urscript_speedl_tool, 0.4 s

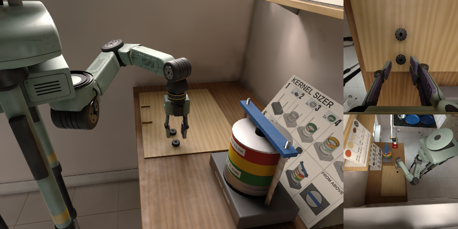R 22 521 697, 0 100 0, 99 0 16, 46. Base. Camera 593, 1 54 84, 100 -1 0

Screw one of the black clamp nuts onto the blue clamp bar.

speedl(in_tool([0.000, 0.000, 0.033, 0.00, 0.00, 0.00]), a=5)
rq_move(158)
set_base([0.000, 0.000, 0.000])
